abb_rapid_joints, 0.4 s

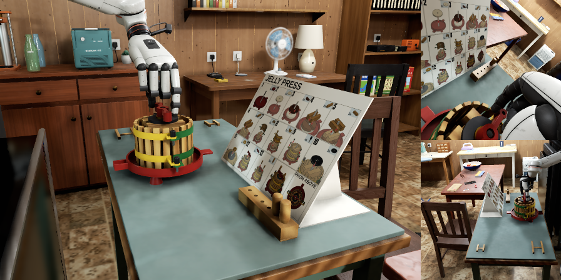R joints -6 24 83 -65 90 73, 681 -69 202, 0 0 -100, 13 -99 0, 71, tips 19 3 177, 21 129 178, 9 62 105, -14 57 94, -30 56 84. Torso joints 400. Base. Camera 354 -974 414, 44 84 -31, 89 -46 0
MoveAbsJ [-5.9,24.0,83.2,-64.9,89.7,73.2], vmax, fine, tool0;
g_MoveTo 71.0;
Set_thumb [19.1,3.1,176.5];
Set_index [21.4,129.1,178.3];
Set_middle [8.5,61.8,105.5];
Set_ring [-13.7,56.9,94.3];
Set_little [-30.3,55.5,84.4];
Set_torso [400.5];
Set_base [0.0,0.0,0.0];

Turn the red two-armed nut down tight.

MoveAbsJ [-6.1,29.5,75.1,-68.2,102.4,76.0], vmax, fine, tool0;
g_MoveTo 68.0;
Set_thumb [26.0,6.2,176.6];
Set_index [21.2,129.5,177.9];
Set_middle [8.5,61.8,105.6];
Set_ring [-13.7,57.0,94.4];
Set_little [-30.0,55.5,85.0];
Set_base [-0.1,0.0,0.0];
